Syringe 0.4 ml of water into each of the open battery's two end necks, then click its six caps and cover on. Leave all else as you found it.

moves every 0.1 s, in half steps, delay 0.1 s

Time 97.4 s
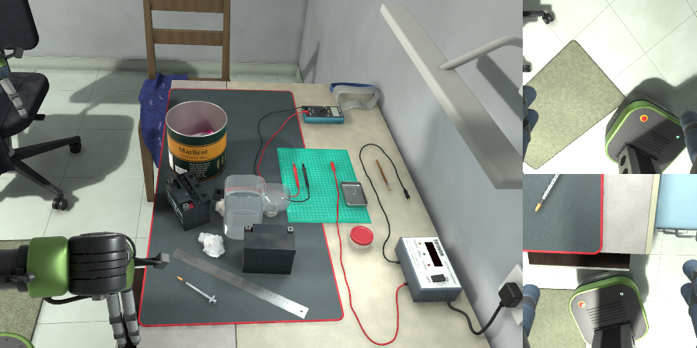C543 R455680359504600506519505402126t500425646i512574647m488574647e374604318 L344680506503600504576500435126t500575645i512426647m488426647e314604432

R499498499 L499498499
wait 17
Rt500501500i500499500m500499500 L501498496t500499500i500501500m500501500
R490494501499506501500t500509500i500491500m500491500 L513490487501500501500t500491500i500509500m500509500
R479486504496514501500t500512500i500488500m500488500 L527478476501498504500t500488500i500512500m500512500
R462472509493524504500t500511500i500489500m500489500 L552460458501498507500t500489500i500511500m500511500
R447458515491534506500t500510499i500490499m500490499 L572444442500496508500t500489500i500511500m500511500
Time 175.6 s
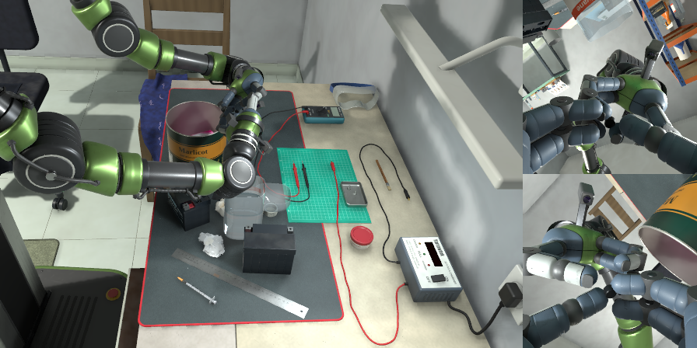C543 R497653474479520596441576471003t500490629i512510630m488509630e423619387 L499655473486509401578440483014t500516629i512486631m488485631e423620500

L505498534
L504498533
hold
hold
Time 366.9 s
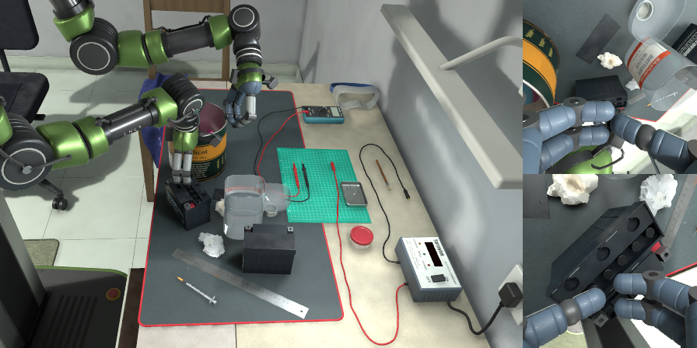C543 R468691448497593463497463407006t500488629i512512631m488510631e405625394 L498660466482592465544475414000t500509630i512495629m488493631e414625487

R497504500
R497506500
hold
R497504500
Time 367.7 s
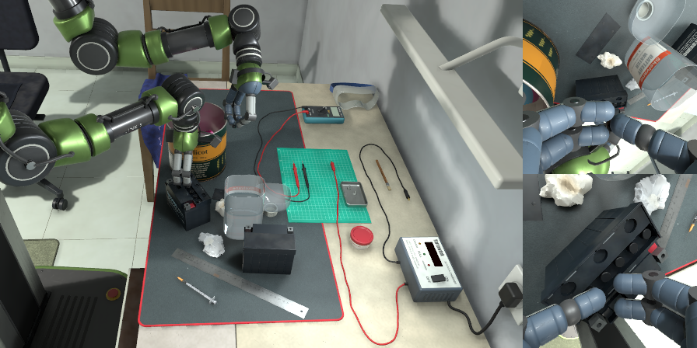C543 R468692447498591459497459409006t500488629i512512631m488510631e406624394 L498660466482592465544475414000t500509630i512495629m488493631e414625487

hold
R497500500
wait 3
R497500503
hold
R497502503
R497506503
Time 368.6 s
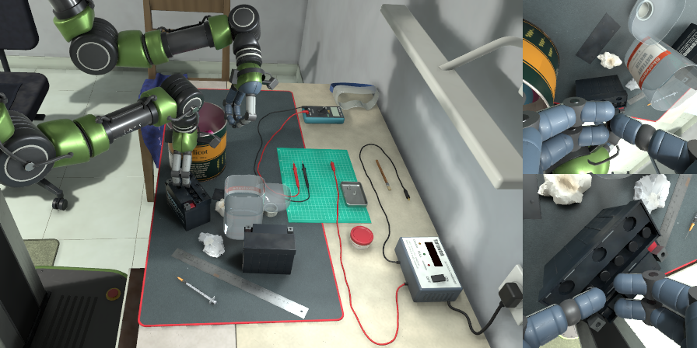C543 R468692447498591460497459409006t500488629i512512631m488510631e406624394 L498660466482592465544475414000t500509630i512495629m488493631e414625487

R497508503
R499508504
R497508503
R499510501t500499501
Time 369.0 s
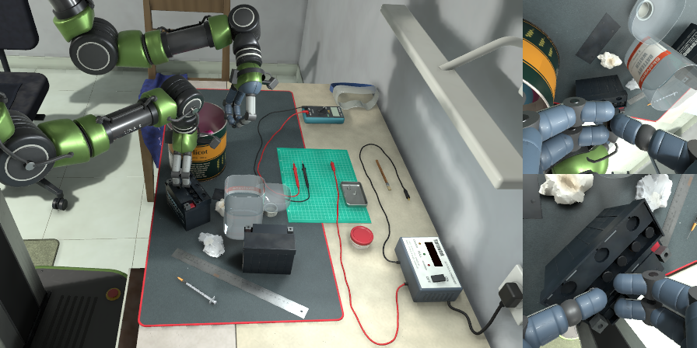C543 R468693447498591460497460409005t500489628i512512631m488510631e406624394 L498660466483592465544475414000t500509630i512495629m488493631e414625487

R499508501
R499506501499500499500
Rt500497503 Lt500497498m500504498
Rt500496503
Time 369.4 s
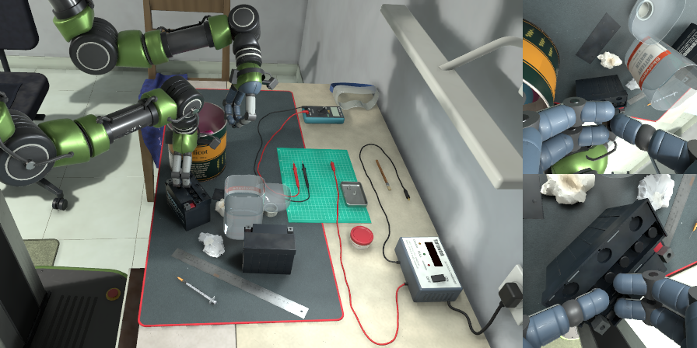C543 R468693447498591460497460409003t500491627i512512631m488510631e406624395 L498660466483592465544475414000t500509630i512495629m488493631e414625487

Rt500495504
hold
Rt500494504
R497492500 L496502501494500503500
R497478500500500500500t500489504i500503500m500504500 L496504501489498505500
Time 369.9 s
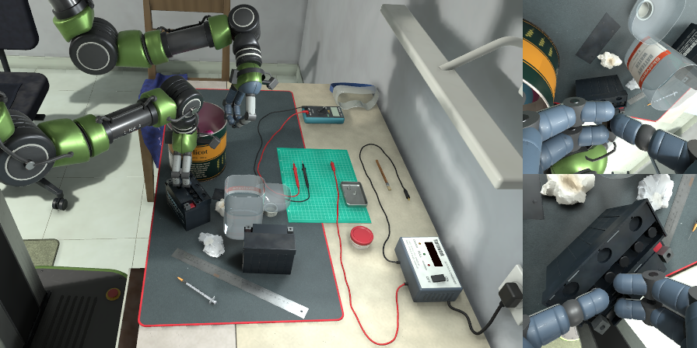C543 R468693447499591460496460409004t500490628i512512631m488510631e406624395 L498660465483592465544475414000t500509630i512495629m488493631e414625487

R500464503503500503500t500488504m500505500 L494508497479498510500
R503452506507500507500t500491502m500504500 L493510496470496515500
R510440507517500514500t500500499 L492510494464494518500
R520430509525498520500t500504498 L490510496460492519500
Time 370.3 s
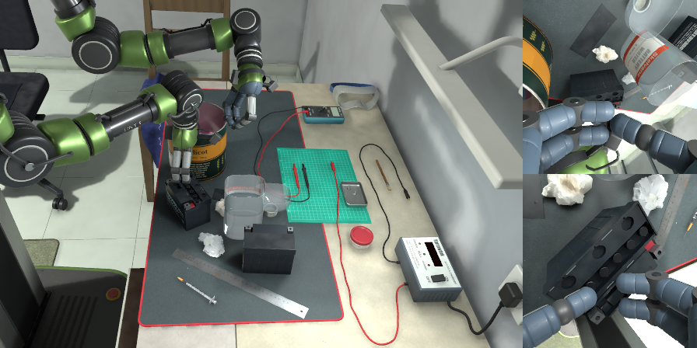C543 R468689448497592461497461408018t500479632i512514631m488514631e406624394 L498661465479587456546469417000t500509630i512495629m488493631e415624488

R525424509534498526500 L493506498457492519500
R528420512538498527500 L494504500457492519500
R529420513541500528500t500502499 L496500504456490518500
R529422513542504526500t500501499 L496496507456488518500
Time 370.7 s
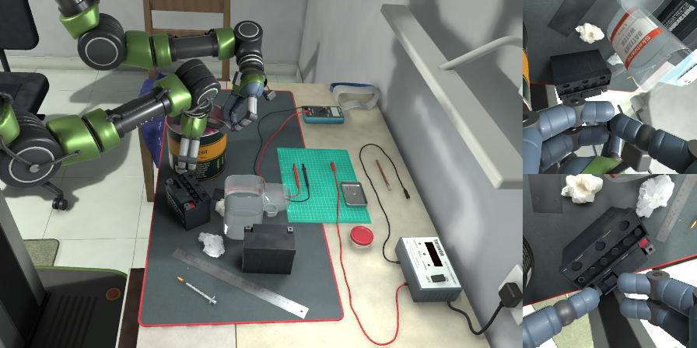C543 R471677449486596476502476403015t500483630i512514631m488515631e410623393 L497662463472573437553457427000t500509630i512495629m488493631e418623491

R529426513542506526500 L497492511457486516500
R528430512543506525500 L500490514457486516500
R528436512543508525500 L503488517459484515500
R528440512543510522500 L503488520457484513500
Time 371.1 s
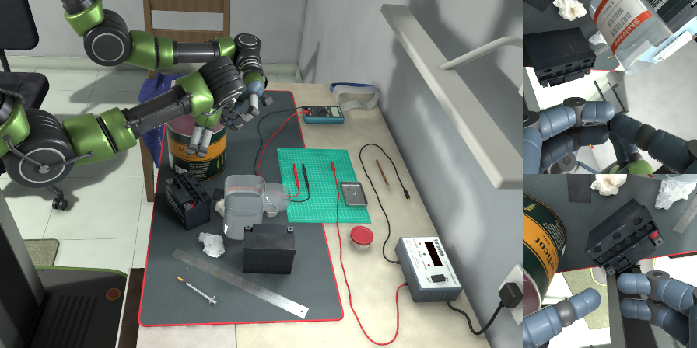C543 R476666452472596499501499400014t500484629i512514631m488515631e416621392 L497661464471553420562447442000t500509630i512495629m488492631e420622494

R528446512545512521500 L504486524457482513500
R528450512545512518500 L505484528457482513500
R527456510545514518500 L505482531459480512500
R527462510545516518500 L507484533462480512500
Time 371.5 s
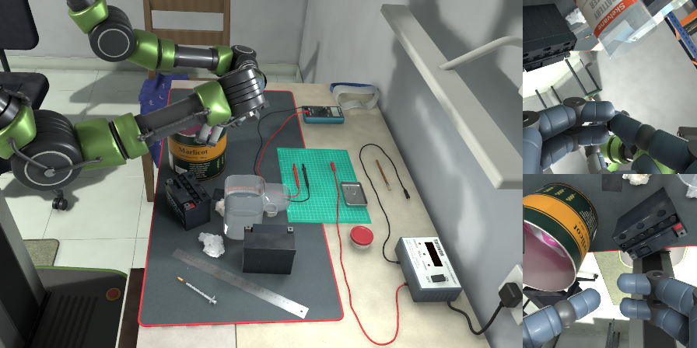C543 R480656454462589523494523403014t500484629i512514631m488515631e421620389 L498658467476531408571441462000t500509630i512495629m488492631e422621497

R525470512544518516500 L504486530469484511500
R525474512544520516500 L504488524476488507500
R524480513544522513500
R524486510544524513500 L498496507493496501500
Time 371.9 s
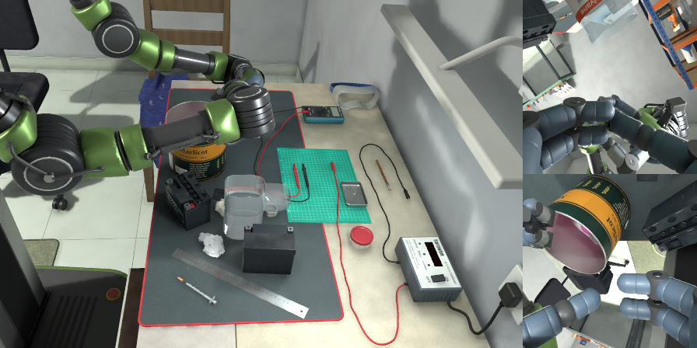C543 R485651456457577547483545412014t500484629i512514631m488515631e423620386 L499655471484512402577440480000t500509630i512495629m488492631e423620499

R522492512542524512500
R522494512542526512500
R522498512541528511500
R522502512541530511500
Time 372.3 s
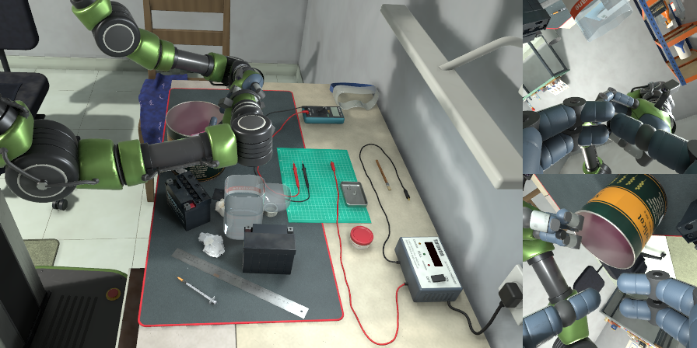C543 R489648458459560569469562428014t500484629i512515631m488515631e422621383 L499655472485509401578440483000t500509630i512495629m488492631e423620499

R522508512539530512500
R521510513538532511500
R520512514538532511500
R518514513537534509500
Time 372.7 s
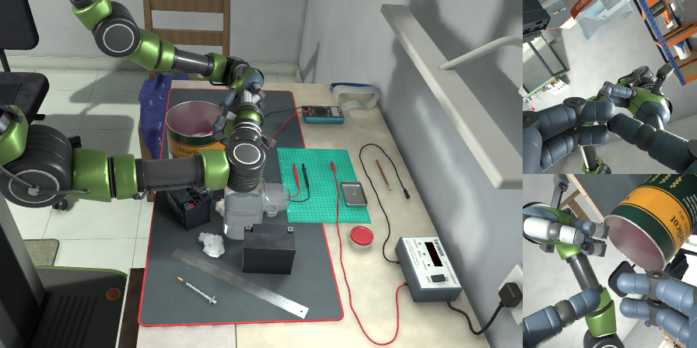C543 R493649461469540586454573449014t500484629i512515631m488515631e419622382 L499655472486509401578440483000t500509630i512495629m488492631e423620499

R515514516535532510500
R512514519531530509500
R508512528521520507500
R504512538511512503500
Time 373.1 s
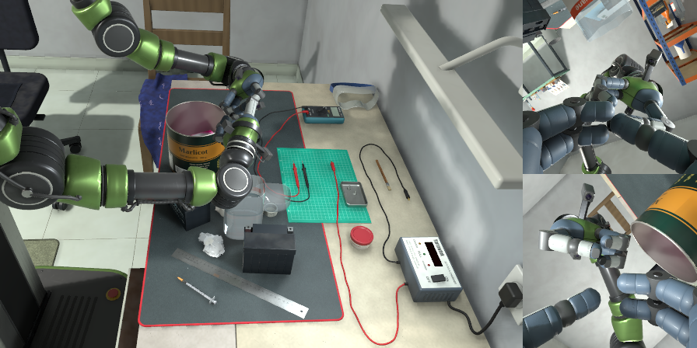C543 R496650463483521596443578473014t500484629i512515631m488515631e417623382 L499655472485509401578440483000t500509630i512495629m488492631e423620499

R499508534
hold
hold
hold
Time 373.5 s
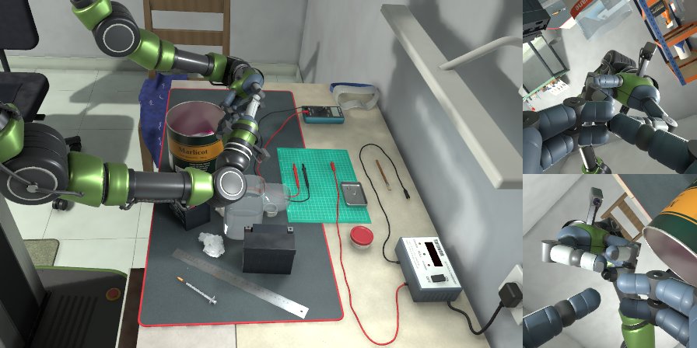C543 R497652468488516598441578480014t500484629i512515631m488515631e417623384 L499655472485509401578440483000t500509630i512495629m488492631e423620499

hold
hold
hold
R498500507496496501500
R500500514491490503500
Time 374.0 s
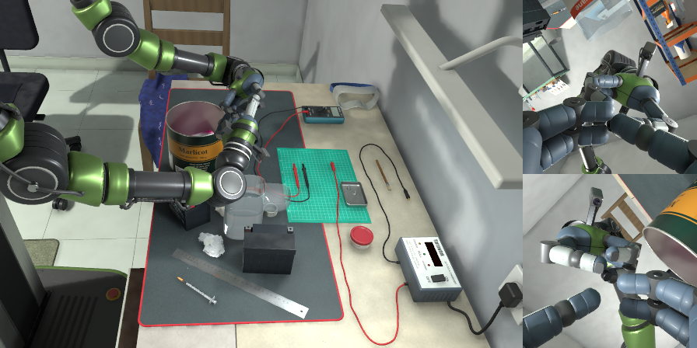C543 R497652468488516598441578480014t500484629i512515631m488515631e417623384 L499655472485509401578440483000t500509630i512495629m488492631e423620499

R501500518490486504500
R500500520491488503500
R498502521494492503500
R494502523
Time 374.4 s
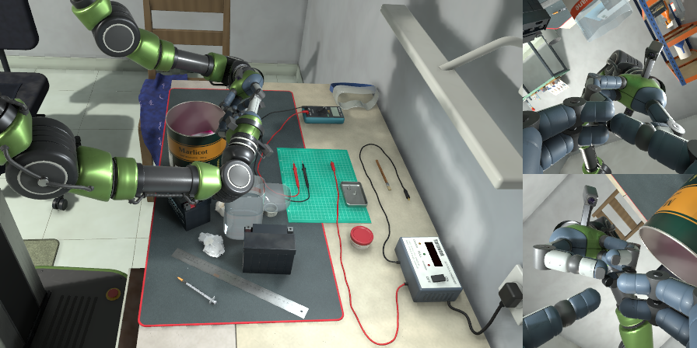C543 R498652470481520596441576473014t500484629i512515631m488515631e421621385 L499655472485509401578440483000t500509630i512495629m488492631e423620499

R494502520
R494500517
hold
hold
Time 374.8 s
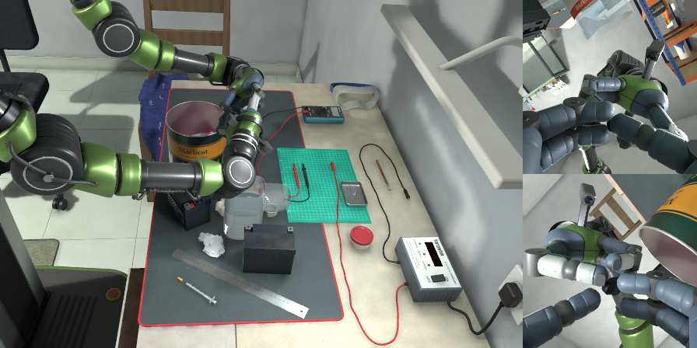C543 R497652473480521596441575471014t500484629i512515631m488515631e422620387 L499655472485509401578440483000t500509630i512495629m488492631e423620499

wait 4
R496500501
hold
hold
hold
Rt500504500i500495500m500496500
Rt500505500m500495500
Rt500505500m500495500
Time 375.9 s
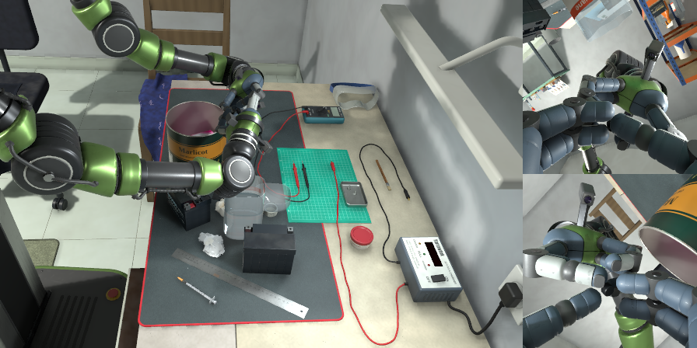C543 R497653474480521596441575471011t500485629i512513631m488513631e422620387 L499655472485509401578440483000t500509630i512495629m488492631e423620499

R497498503t500502499i500498499m500498499
Lm500503499
Rt500502498i500497498m500499499
Rt500502499i500497499
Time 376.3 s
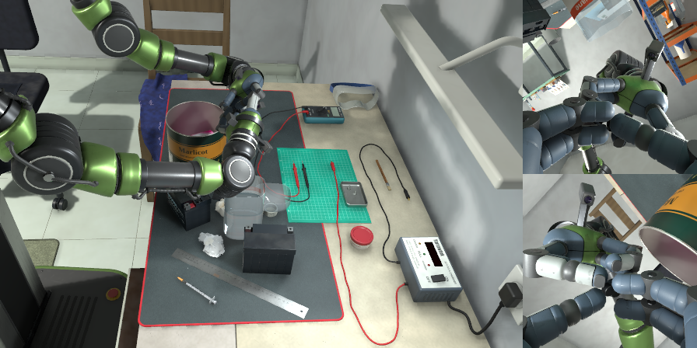C543 R497653474480521596441575471005t500488629i512511631m488510630e422620387 L499655472485509401578440483000t500509629i512495629m488492631e423620499

hold
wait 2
Rt500501500 Lt500498499m500502499
Lt500499500m500501500
Lt500502500i500498500m500498500
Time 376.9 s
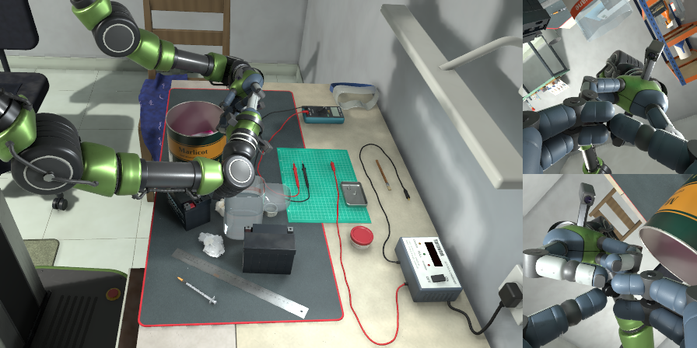C543 R497653474480521596441575471004t500489629i512510631m488509630e422620387 L499655472485509401578440483000t500509629i512495629m488492631e423620499

Lt500503500i500497500m500497500
Lt500505500i500495500m500495500
Lt500506500i500493501m500493500
R496500501 Li500493501m500495500
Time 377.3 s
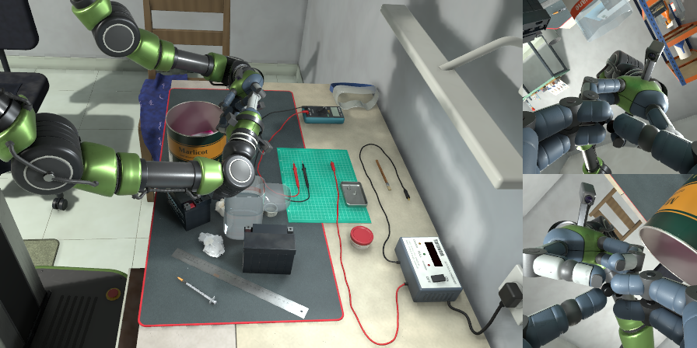C543 R497652474480521596441575471004t500489629i512510631m488509630e422620387 L499655472485509401578440483005t500512629i512491629m488489631e423620499

hold
hold
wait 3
L499498504
L498500507
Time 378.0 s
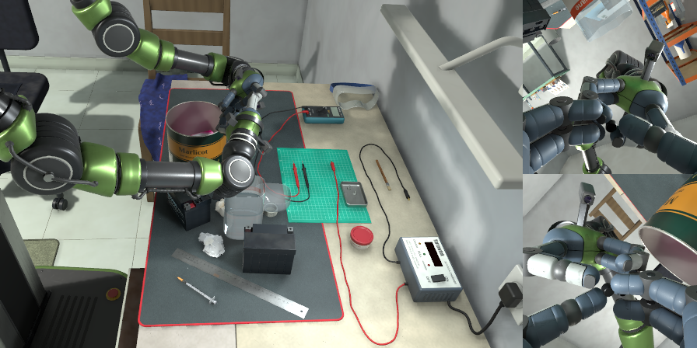C543 R497653474480521596441575471004t500489629i512510631m488509630e422620387 L499655472485509401578440483014t500516629i512485630m488485631e423620499

L500500511
L501500518
L502500525
L505498534
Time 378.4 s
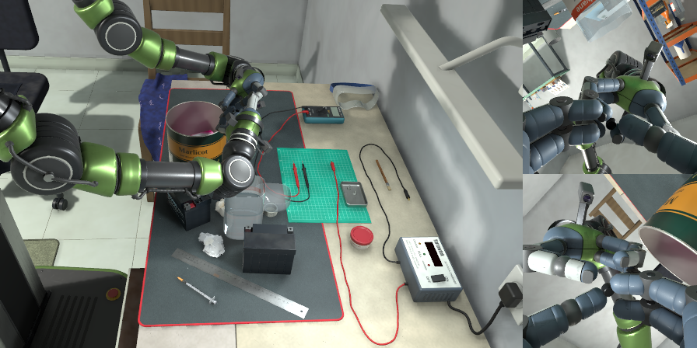C543 R497653474480521596441575471004t500489629i512510631m488509630e422620387 L500655474486509401578440483014t500516629i512485630m488485631e424619500

L502498531
L500498523
hold
hold
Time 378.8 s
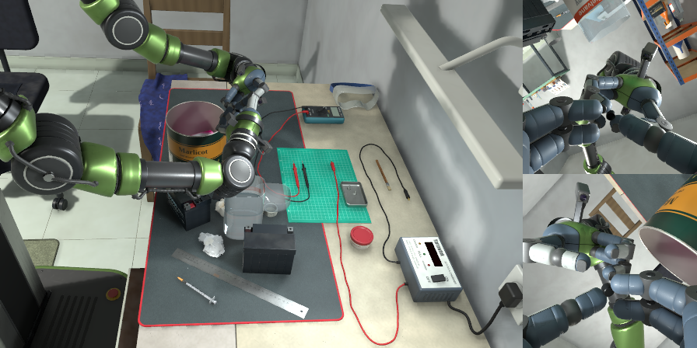C543 R497653474480521596441575471004t500489629i512510631m488509630e422620387 L501655478486509401578440483014t500516629i512485630m488485631e427617503

hold
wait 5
R491504503494496497500 L497500500504502499500t500508500i500491500m500492499
R483508503490492496500 L500506500510504496500t500516500i500484500m500484499
R472516502483484491500 L504512499521508490500
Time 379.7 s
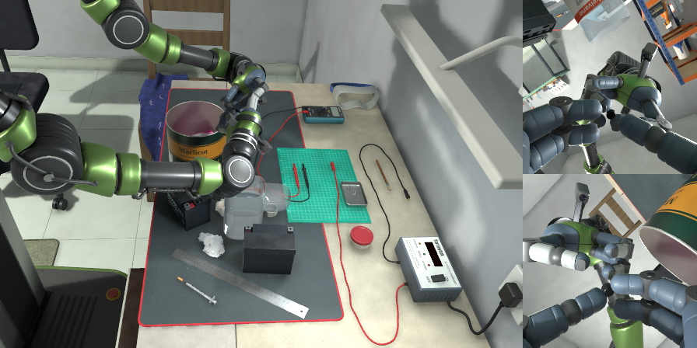C543 R497653474480521596441575471004t500489629i512510631m488509630e422620387 L501655478485509402578440483016t500517629i512484630m488484631e427617504

R462522501476478487500 L509520497529512486500m500490500
R456528501471474484500 L511524497536516482500i500496500
R453532498466474482500 L514528497538518482500
R452534496464474482500 L513528496540518481500
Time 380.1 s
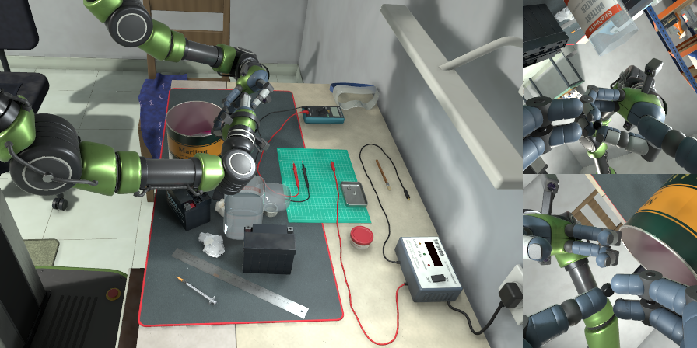C543 R492656474472533590449575457004t500489629i512510631m488509630e422620387 L502658478481523405573438470045t500532629i512470630m488470630e430615504

R452534494464474482500 L514528495541518479500
R455536491462476481500 L513528496540518478500
R456536487462476481500 L513528496540520478500
R458538485459478481500 L513528496539520477500
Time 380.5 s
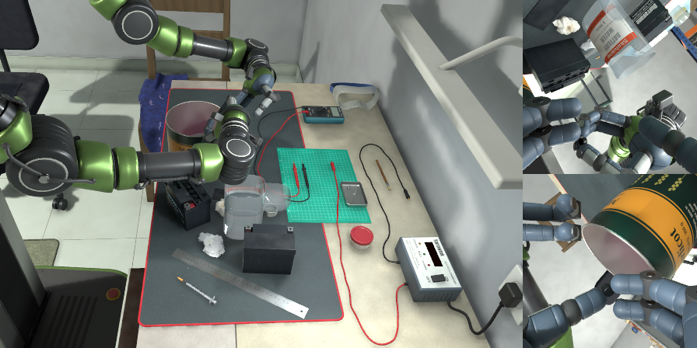C543 R485662472465552577464569437004t500489629i512510631m488509630e420621387 L505664477475546414563440450045t500532629i512470630m488469630e434613503

R461536482459480481500 L513528496539522477500
R465534481459482481500 L513530496537522475500
R466534480458482480500 L511530495537522475500
R469534477459484478500 L511530495534522475500
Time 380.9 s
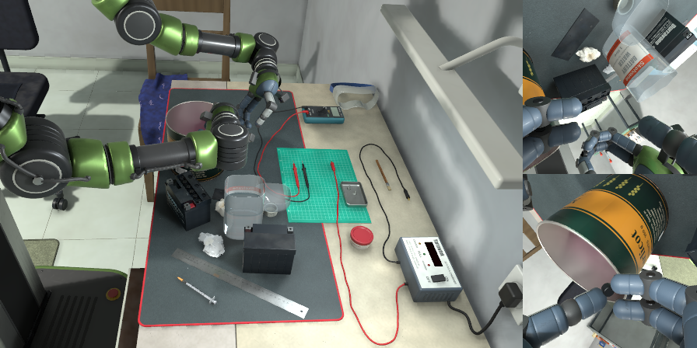C543 R479669469463571560479556420004t500489629i512510631m488509630e416622387 L507669476473566429548446431045t500532629i512470630m488469630e436612501

R472532474458488477500 L510530493534522475500
R474530473458490477500 L511530495534524475500
R475528471458492477500 L510530493534524475500
R478526469458494477500 L511528495534526475500
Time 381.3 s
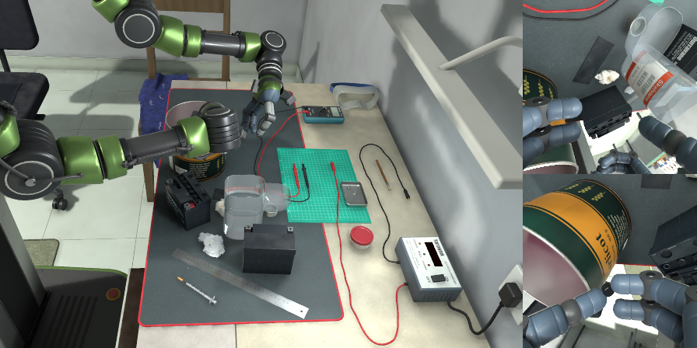C543 R474674464469587539491538408004t500489629i512510631m488509630e412624387 L509675476475581447532455417045t500532629i512470630m488469630e436612497

R479524467459496475500 L511530495533526474500
R484522466458498474500 L511530495533526474500
R486520466459500472500 L510530493533526474500
R486518466459502472500 L510530493532528475500
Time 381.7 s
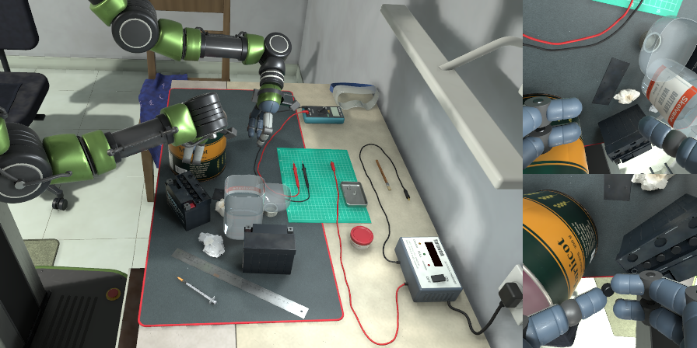C543 R472679458481596518498518402004t500489629i512510631m488509630e407626387 L512680475481592466514468406045t500532629i512470630m488469630e436613493

R489518469462502473500 L510530493532528475500
R491528473471502478500 L510530493530528476500
R493540482479502484500 L509530494530526476500
R496550487 L507524496524522479500
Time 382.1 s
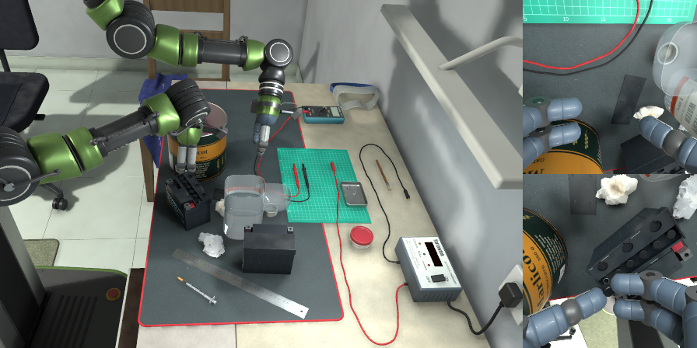C543 R470682453495600498498498400004t500489629i512510631m488509630e402627386 L514685474491598485496485401045t500532629i512470630m488469630e435615489

R494552494 L504520499519518485500
R496538499497500497500
hold
R499508501
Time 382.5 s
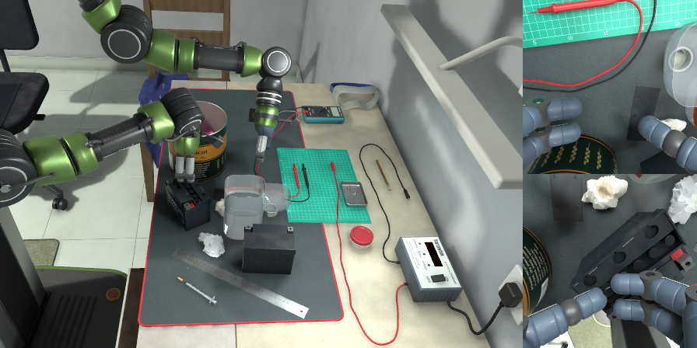C543 R470690451499600493497493400004t500489629i512510631m488509630e401627385 L516688474499600497485497401045t500532629i512470630m488469630e433616486

hold
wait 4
R500500503
hold
hold
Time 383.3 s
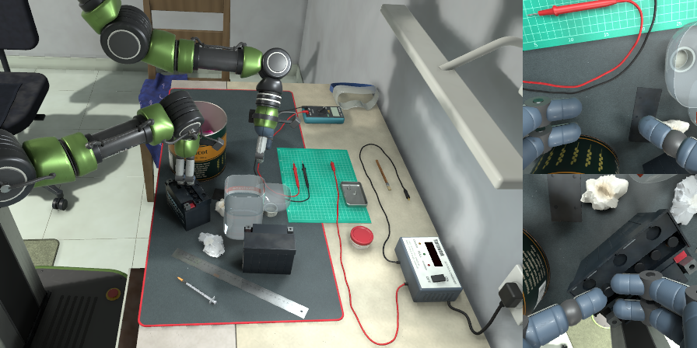C543 R470691451499600493497493400004t500489629i512510631m488509630e400627385 L516689474499600498484498401045t500532629i512470630m488469630e433616486

hold
hold
R499504501497500503500
R499508501494502503500
R499510501494502503500
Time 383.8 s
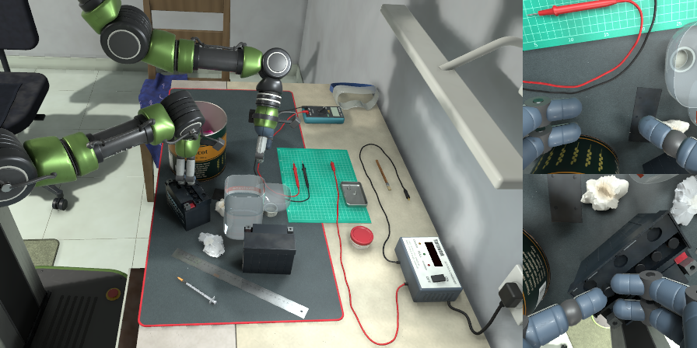C543 R470691451499600492497492400004t500489629i512510631m488509630e401627386 L516689474499600498484498401045t500532629i512470630m488469630e433616486

R499510501494502503500
R499510501
hold
R497504503
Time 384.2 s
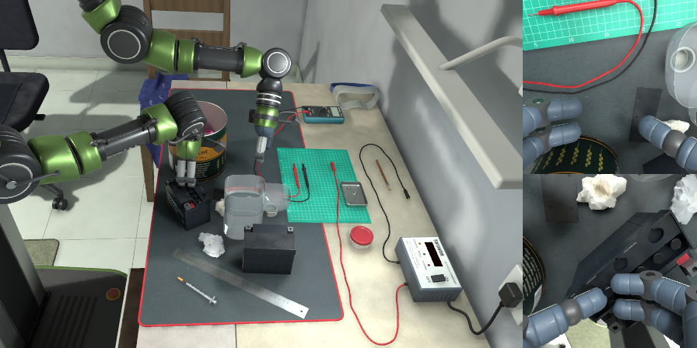C543 R471693450497599489496489401004t500489629i512510631m488509630e402627387 L516689474499600498484498401045t500532629i512470630m488469630e433616486

hold
hold
Ri500499500
R499500501t500499500i500499500
Rt500498500i500502500m500502500
